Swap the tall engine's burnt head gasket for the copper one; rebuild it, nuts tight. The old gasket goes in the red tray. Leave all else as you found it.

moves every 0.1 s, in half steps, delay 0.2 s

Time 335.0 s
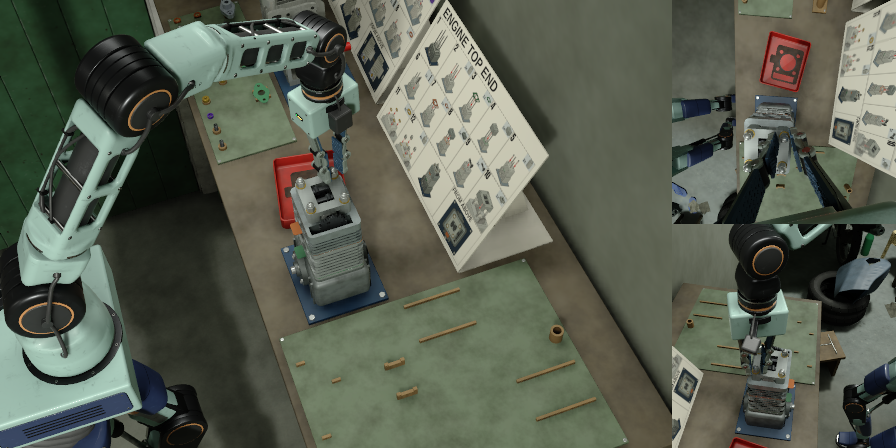C553 R480803503500600500562500578021e430693442

R500500500500398500500
R500500498500420500479e521508480
R500500500500452500500
R500500500500484500500
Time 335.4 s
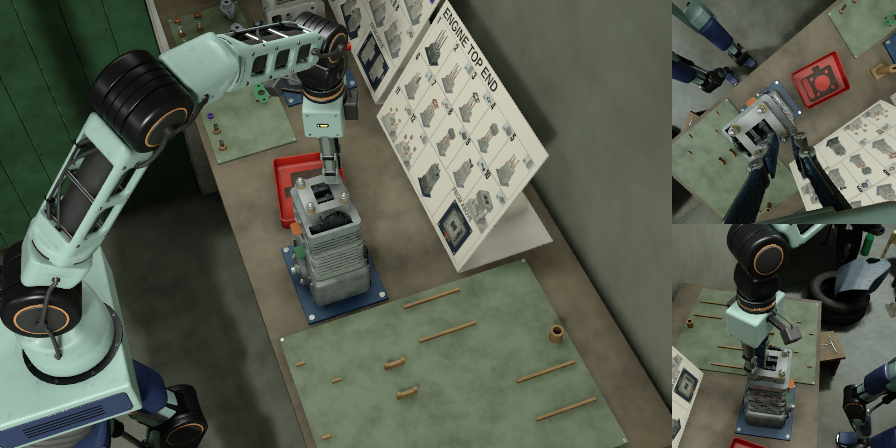C553 R480803503500600500492500600019e435695438

hold
hold
hold
hold
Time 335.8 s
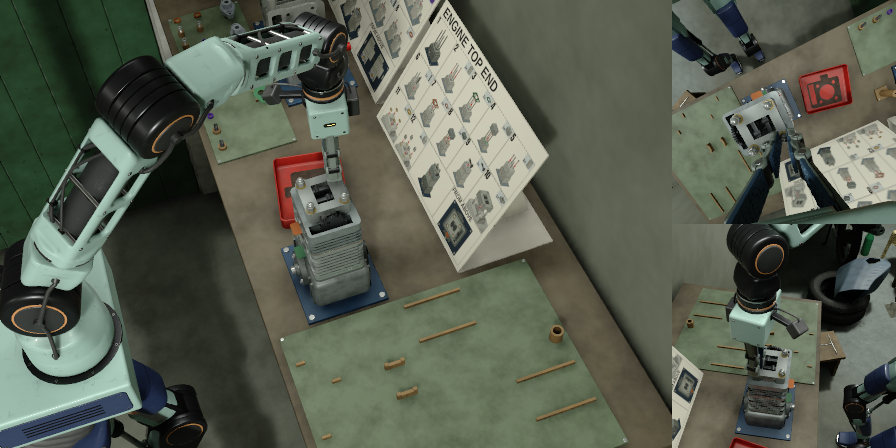C553 R480803503500600500484500599012e435695437

hold
R500500500500550500500
R500500500500598500500
R500500500500616500500
R500500500500620500500
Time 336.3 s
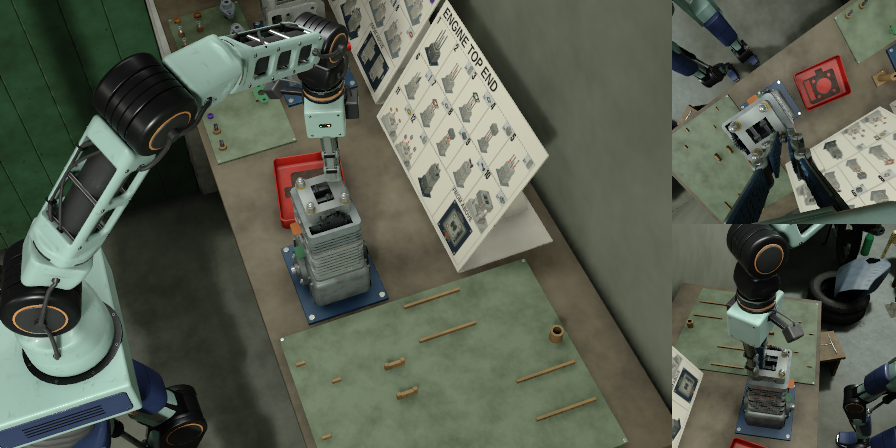C553 R480803503500600500520500598012e433694439

R498500500500620500500
R498500500500620498500
R498500500500618500500
R498500500500618500500
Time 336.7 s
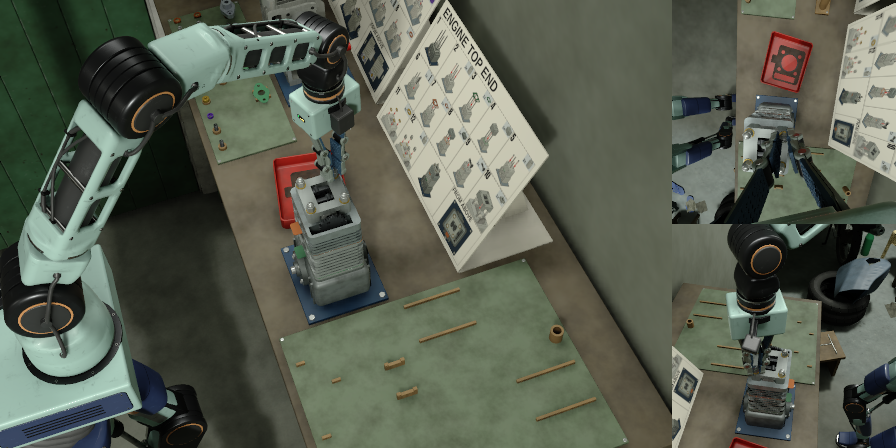C553 R480803503500600500589500545012e429692444

R498500500500622500500
R498500500500620500500
R498500502500620500500
R498500502502620500500
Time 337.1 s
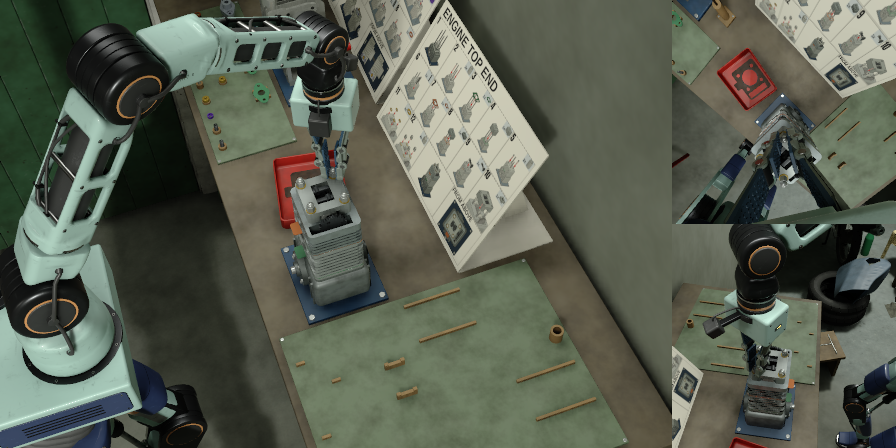C553 R480803503500600500591500459012e425691448

R498500502502620500500
R498500502500620500500
R498500502500618500500
R498500502500620500500
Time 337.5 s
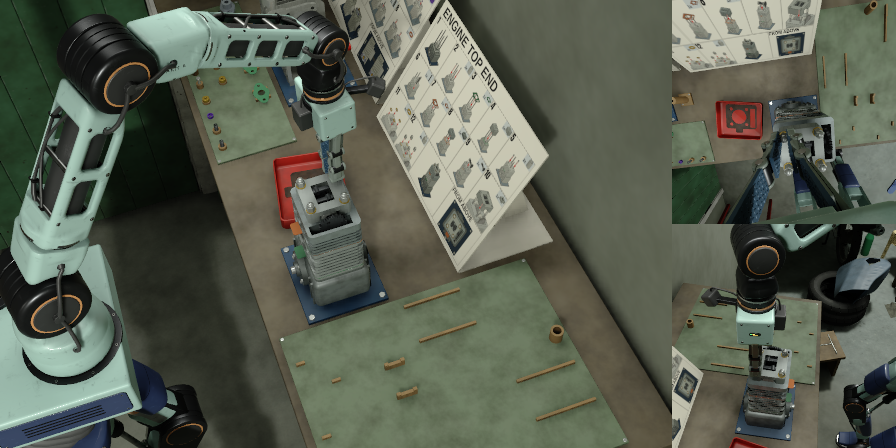C553 R481803503500600500524500403012e421691452

R498500502500622500500
R498500502502616500500
R498500502502592500500
R498500502500564500500
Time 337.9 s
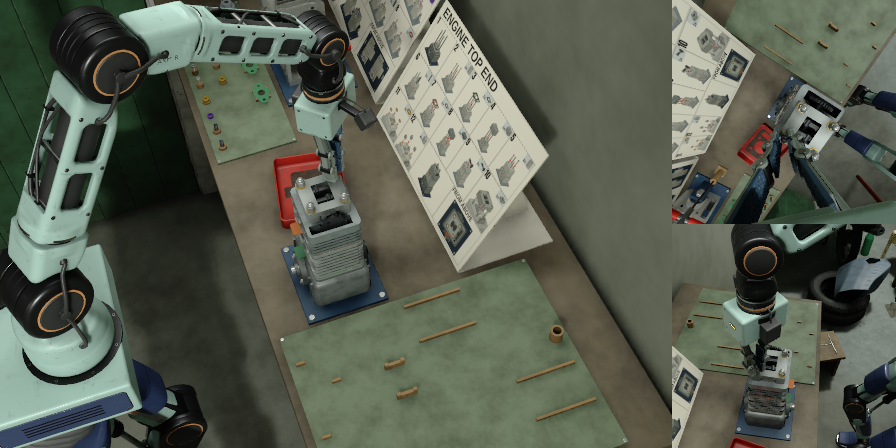C553 R481803502500600500440500420012e418691456

R498500502500536500500
hold
hold
R498500502500516500500
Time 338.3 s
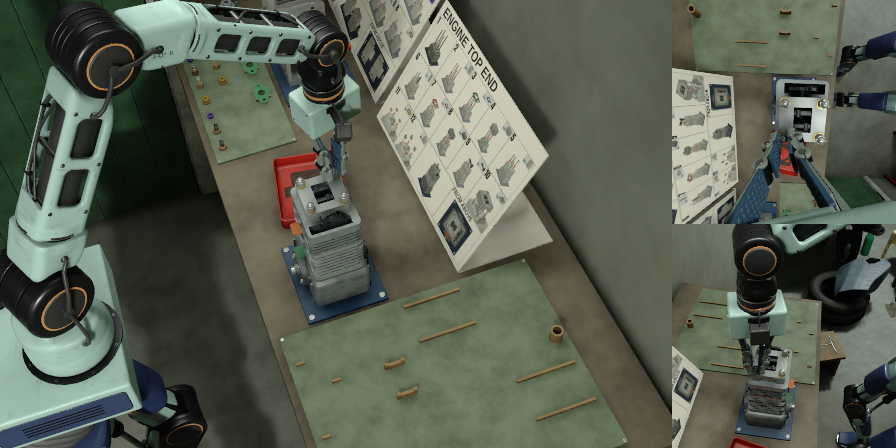C553 R481803502500600500419500441012e417691458

R498500502500530500500
R498500502500522500500
hold
hold
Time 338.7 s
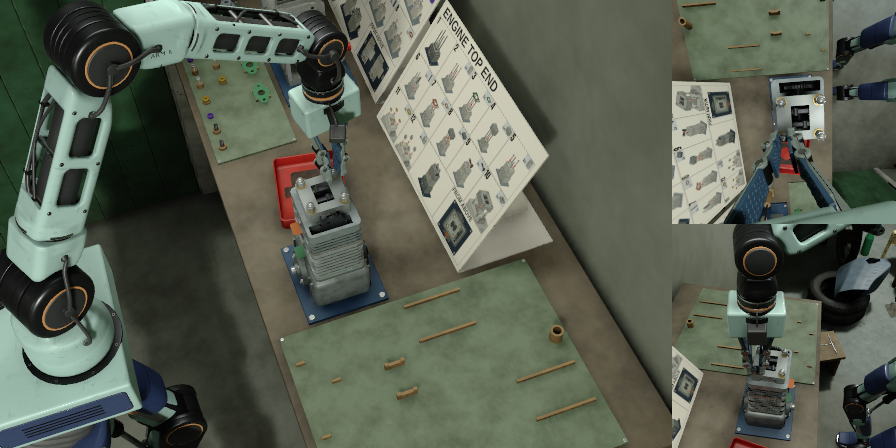C553 R481803502501600500412500452013e416691458

R498500502502502502511
hold
R498500500500502500500
R500500500
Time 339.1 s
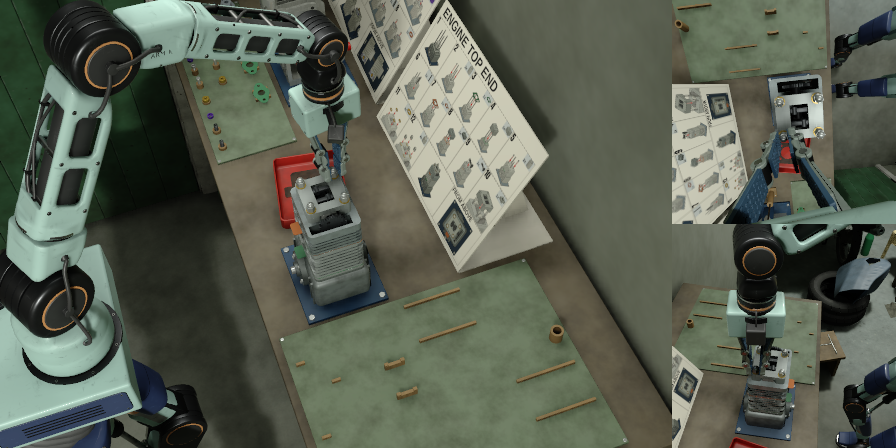C553 R480803503500600500412500453024e417691458

hold
hold
hold
R500480500500494500536
R498460498500488500500
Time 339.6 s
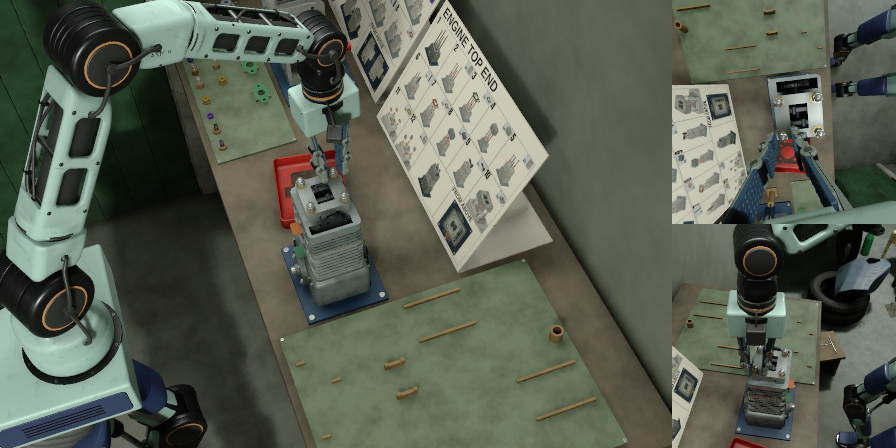C553 R480803503500600500411500454024e416691458

R490440492500480500500
R477432483500470500500
R458430468500456500500
R440436456498446500500
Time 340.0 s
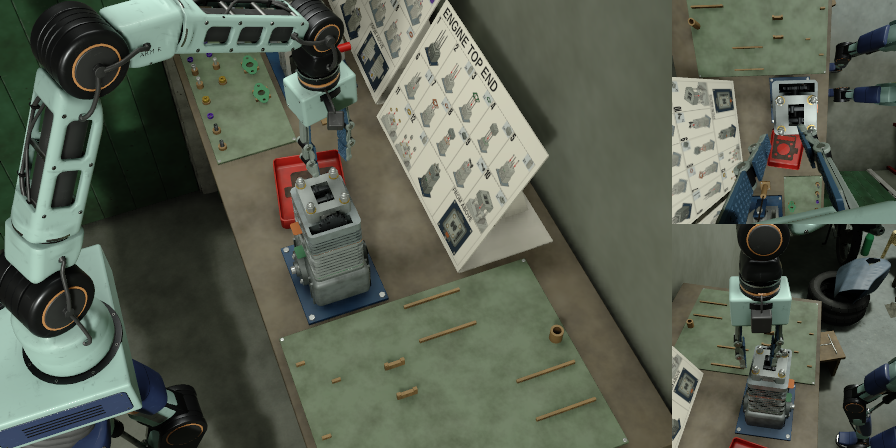C553 R478792501500600500419500441060e412687453

R433438451498442500500
R435442451500444502500
R451456461500456502500
R465470474498470502500
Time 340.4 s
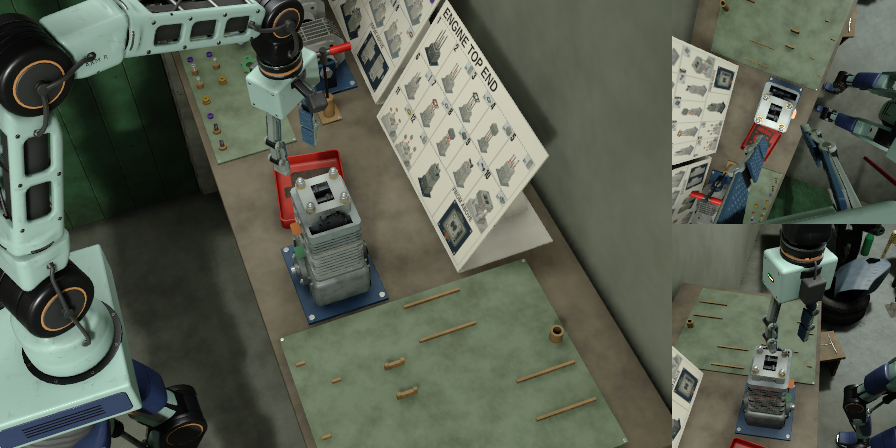C553 R463777490501600501454501411060e398680438

R482486488498484502500
R495496497
hold
hold
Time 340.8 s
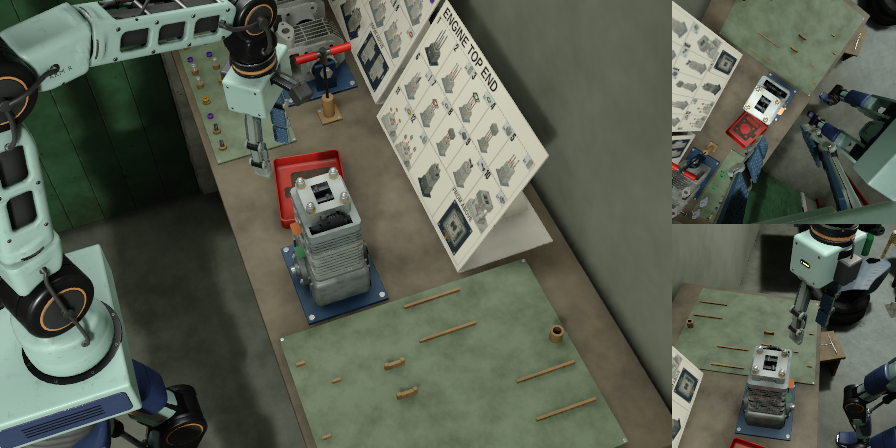C553 R459774488501600500463501407060e394678434

hold
hold
hold
hold
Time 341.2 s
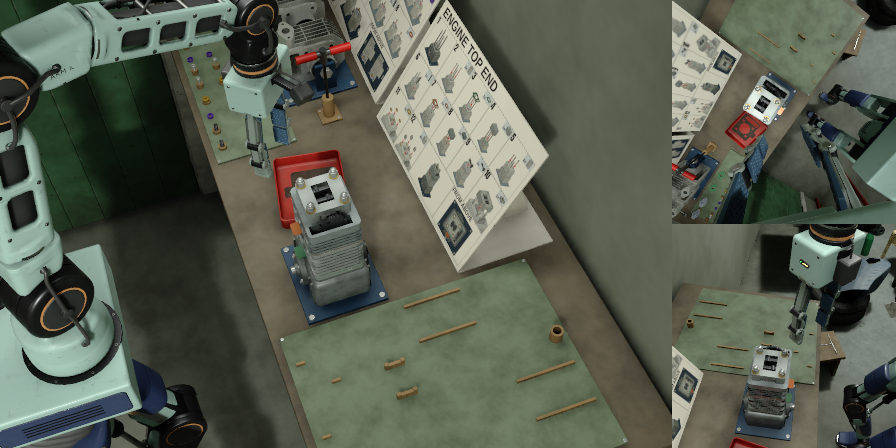C553 R460774488500600500463500407060e394678434

hold
hold
hold
hold
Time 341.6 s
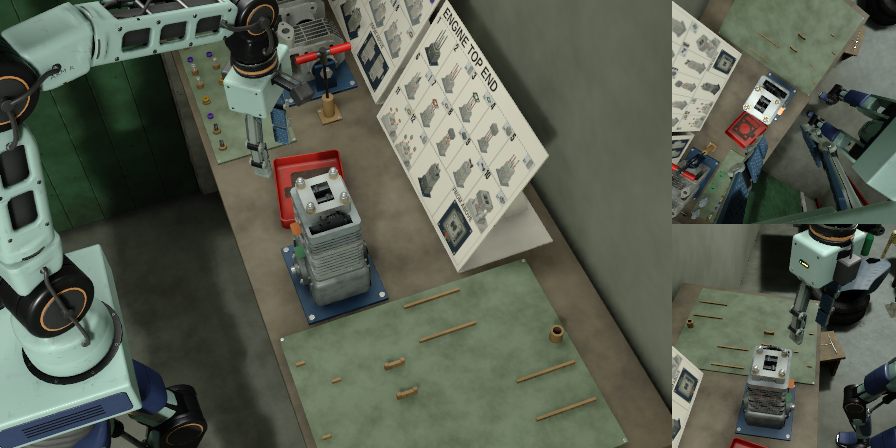C553 R460774488500600500463500407060e394678434

done
